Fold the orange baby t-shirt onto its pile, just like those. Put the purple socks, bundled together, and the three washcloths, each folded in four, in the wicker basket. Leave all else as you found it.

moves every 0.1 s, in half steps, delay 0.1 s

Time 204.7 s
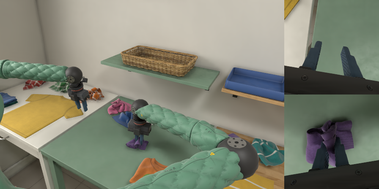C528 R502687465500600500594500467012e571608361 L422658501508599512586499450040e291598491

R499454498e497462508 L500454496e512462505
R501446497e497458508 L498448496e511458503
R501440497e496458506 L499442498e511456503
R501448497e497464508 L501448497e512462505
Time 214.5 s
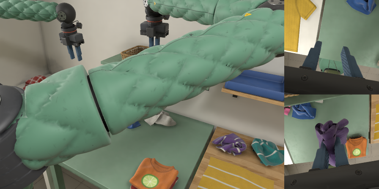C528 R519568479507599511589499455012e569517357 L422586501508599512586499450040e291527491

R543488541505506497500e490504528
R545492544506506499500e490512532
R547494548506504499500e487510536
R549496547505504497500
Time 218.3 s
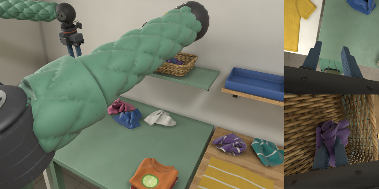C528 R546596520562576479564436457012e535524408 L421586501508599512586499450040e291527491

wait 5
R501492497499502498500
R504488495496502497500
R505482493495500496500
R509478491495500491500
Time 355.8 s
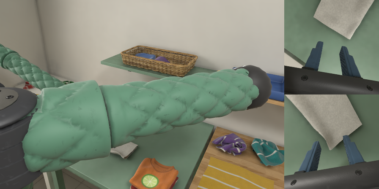C528 R478670445508595531582476552049e568559370 L429667475523595523484526405034e304569498

R489498517493528513503 L478484532487478502500
R489496519494530510500e487514522 L480484531489478501500
R489498517494530510503e486512525 L480486531489478501500e487488496
R487498518494530510500 L479486533490478503500
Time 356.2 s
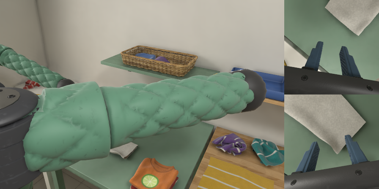C528 R475670449506597525593486534055e566562374 L425664482519597517500518402034e298566496

R489498517495530507503 L482486534492478502500
R489498519495530507500 L481488532492476502500
R489496517495530507503 L481488532494476501500
R489496517495532507500 L482490531494476501500
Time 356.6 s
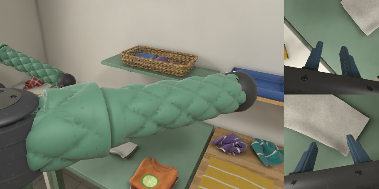C528 R473670453505598520598492515058e565564376 L421662489516598514514511402034e294565495

R489500514496532506500e486516521 L481490530494476501500
R491502513496530505500 L482490531496476502500
R491504513496530505505 L484490531496476502500
R490508512496530505500 L484492531496474502500
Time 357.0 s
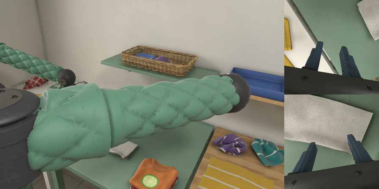C528 R470670457505599514599497489066e562568381 L416660497512599512534507406034e290564493

R490512512497532504500 L484492531498474501500e498494501
R490514512497530504500 L484490531498474501500
R490516512498530505503 L484490531498474501500
R492516511497528504500e484524517 L485492528498476501500
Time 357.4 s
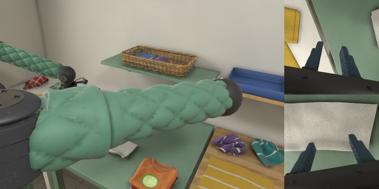C528 R468673461504599510594500467069e559574383 L413659505509599512552505414034e288563492

R493514508499524503500e484520517 L488494524500480500500
R496510505500518500500 L491494518500484500500
R496508502500514500500 L495496512500488500500
hold
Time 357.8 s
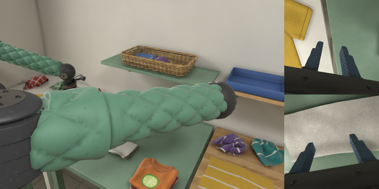C528 R467677463504600509588500452069e557577385 L410658510507599512563505423034e287563492

hold
hold
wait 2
R503498496
hold
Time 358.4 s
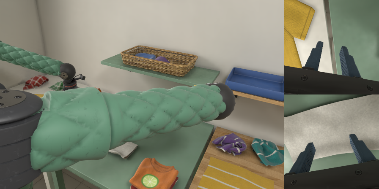C528 R466677463504600509587501450069e557577385 L410658510507599512564505423034e287563492

hold
hold
R499502498
R499506498
R499512498
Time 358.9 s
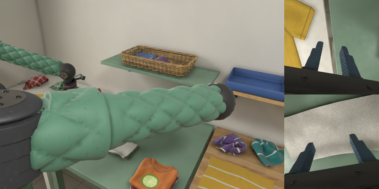C528 R467678463504600509587501450069e557578385 L410658510507599512564505423034e287563492

R500518500500498500500
R498522501
R497526499498498501500
R497524499
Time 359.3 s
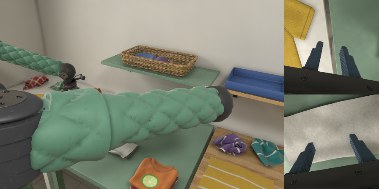C528 R466682463504600508587500451069e556581386 L410658510507599512564505423034e287563492

R497522499500498500500
R498514501
R499508498
R499502498500500500500
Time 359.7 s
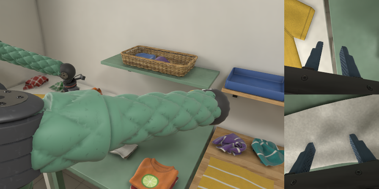C528 R466687464504600508588500452069e555583386 L410658510507599512564505423034e287563492

hold
hold
hold
R501500497
R501502497
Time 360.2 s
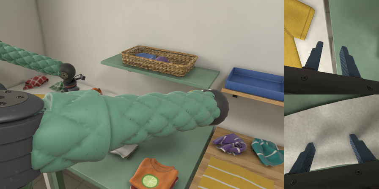C528 R466687464504600507588500452069e554583387 L410658510507599512564505423034e287563492

R501504497
R501502497
R501504497
R501504497
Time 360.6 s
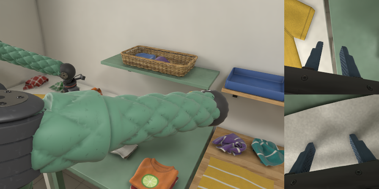C528 R466688464504600507588500452069e554584387 L410658510507599512564505423034e287563492

R501504497
hold
R501502497
hold
hold
R501504497
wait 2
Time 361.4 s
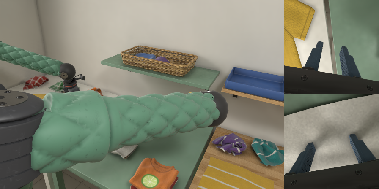C528 R466689464504600508588500452069e554585387 L410658510507599512564505423034e287563492

R501502497500500500490
R501502497500500500490
R502504499500500500490
hold
R501502497
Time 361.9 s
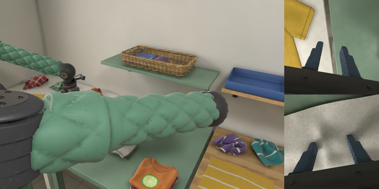C528 R466689464504600507588500452057e554585387 L410658510507599512564505423034e287563492

hold
R501502497500500500490
R501504497500500500490
R501504497500500500496
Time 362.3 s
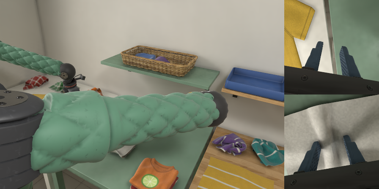C528 R466689464504600507588500452046e554585387 L410658510507599512564505423034e287563492

R501502497
hold
R501502497500500500497
hold
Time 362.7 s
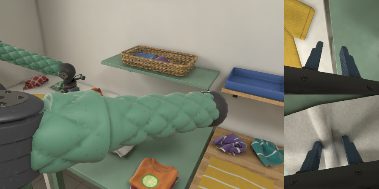C528 R466689464504600507588500452040e554585387 L410658510507599512564505423034e287563492

R501504497
R501504497500500500490
R501502497502500499490
R501504497502500499497
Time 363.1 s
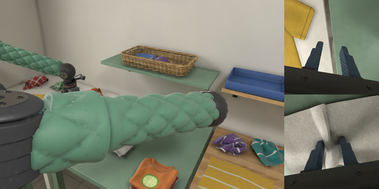C528 R466689464504600507588500452030e554585387 L410658510507599512564505423034e287563492

R503504496500500500500
hold
R501502497500500500497
hold
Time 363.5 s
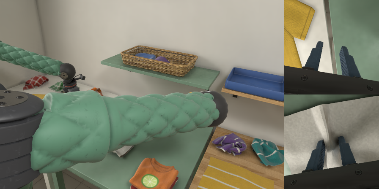C528 R466689464504600507588500452028e554585387 L410658510507599512564505423034e287563492

R501504497
R503504496500500500490
R503502496500500500490
R501502497500500500496
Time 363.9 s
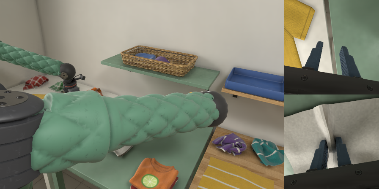C528 R466689464504600507588500452017e554585387 L410658510507599512564505423034e287563492

R501504497
hold
hold
R500502496500500500493
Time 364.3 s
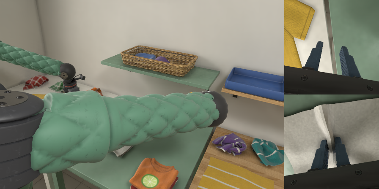C528 R466689464504600507588500452015e554585387 L410658510507599512564505423034e287563492

R500504496500500500493
R503504496500500500494
R503502496500500500494
R501504497500500500495
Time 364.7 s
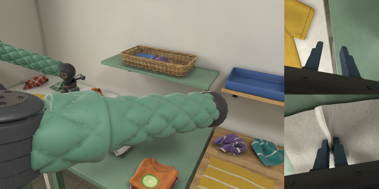C528 R466689464504600507588500452010e554585387 L410658510507599512564505423034e287563492

R501504497500500500495
R501502497500500500495
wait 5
R501488497
R501478497
R501462497502500499500
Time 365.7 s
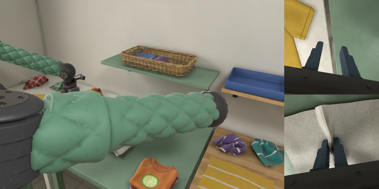C528 R466688464504600507588500452010e554584386 L410658510507599512564505423034e287563492

R501446497
R500430500
R501422502499502498500e505460506
R501420502500502500500e504456507
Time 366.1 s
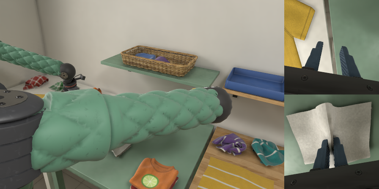C528 R466676465504600508588500452010e556577386 L410658510507599512564505423034e287563492

R502422504e505458504
R502422504
R501420506501502502500
R502420508
